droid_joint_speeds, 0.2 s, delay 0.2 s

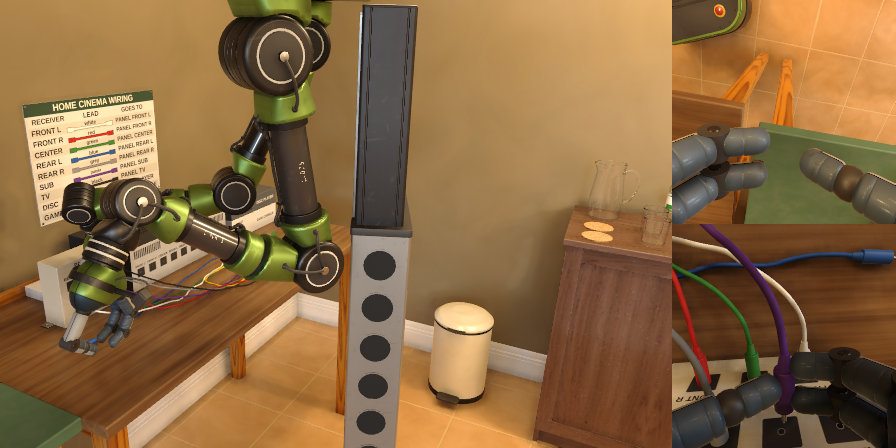R joints -21 20 74 -32 -111 -56, 567 -96 102, 13 5 -99, 31 95 9, 4, tips 0 -10 126, 12 12 131, -12 10 130. L joints 35 -19 142 -18 -87 -144, 313 404 243, 12 -6 -99, 30 96 -2, 18, tips 0 18 129, 12 -17 131, -12 -17 131. Torso joints 737. Base. Camera -89 1141 726, 5 -94 -33, -100 -7 3

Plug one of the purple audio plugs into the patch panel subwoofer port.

[0.00, 0.04, -0.08, -0.02, 0.01, -0.05, 1.00, 0.000, 0.000, 0.000, 0.000, 0.000, 0.000, 0.000, 0.000, 0.000, 0.00, 0.00, 0.00, 0.00, 0.00, 0.00, 0.86, 0.000, 0.000, 0.000, 0.000, 0.000, 0.000, 0.000, 0.000, 0.000, 0.000, 0.000, 0.000, 0.00]
